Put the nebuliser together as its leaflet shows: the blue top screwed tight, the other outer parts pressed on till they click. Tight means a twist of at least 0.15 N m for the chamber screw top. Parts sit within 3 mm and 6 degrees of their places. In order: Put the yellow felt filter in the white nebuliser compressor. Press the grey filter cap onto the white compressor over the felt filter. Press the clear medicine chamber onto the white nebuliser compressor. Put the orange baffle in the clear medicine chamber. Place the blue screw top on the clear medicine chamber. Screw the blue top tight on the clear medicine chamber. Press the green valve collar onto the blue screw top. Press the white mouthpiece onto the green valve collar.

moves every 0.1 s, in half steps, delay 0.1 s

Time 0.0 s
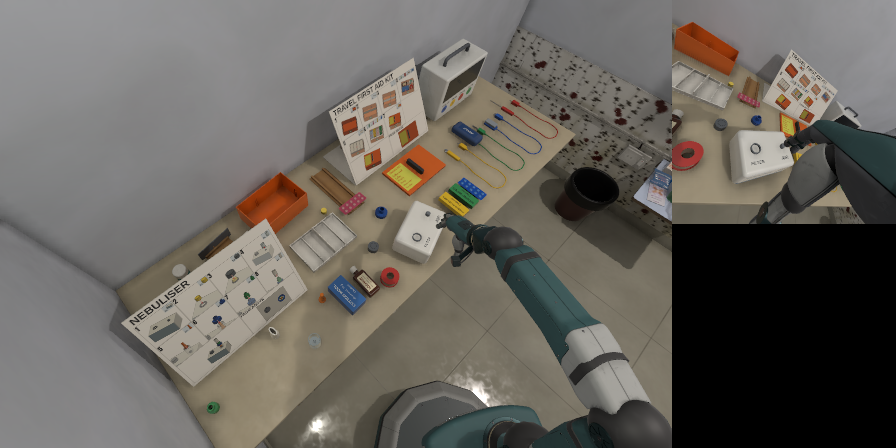C560 R583723358501600500476500597096t515488623i521606624m504606625e613654247

hold
Rm500498500
Ri498500500m500481499
Ri496500500m500456485
Ri495500500m501444462
Ri496500500m502457456
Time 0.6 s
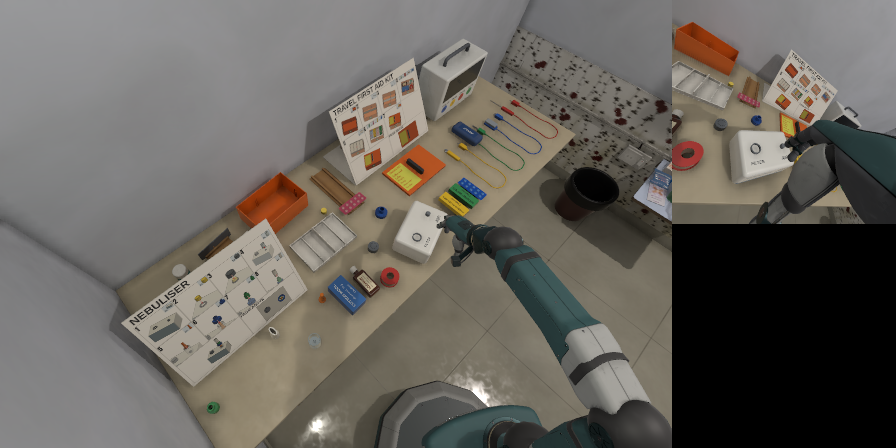C560 R583723358501600500476500597087t515488623i519605624m504575619e613654247

Rm502480467
hold
Rm501498493
Rm500500495
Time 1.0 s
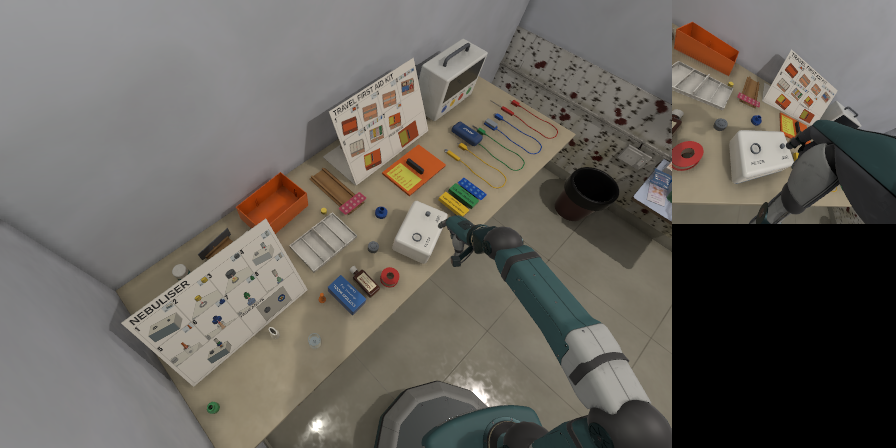C560 R583723358501600500476500597072t515488623i516605624m506544579e613654247

R500498500
R500492500e500492500
R500484500e500484500
R500476500e500476500
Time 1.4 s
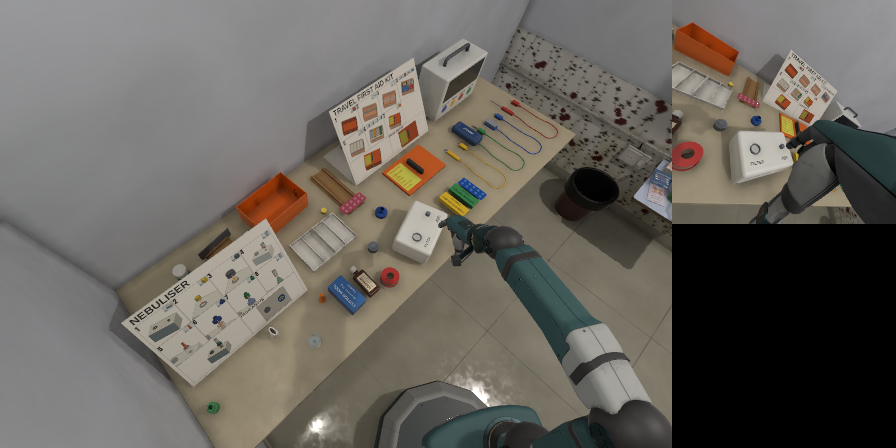C560 R583722358501600500476500597072t515488623i516605624m506544574e613653247

R500470500e500468500
R500462500e500460500
R500456500e500456500
R500450500e500456500
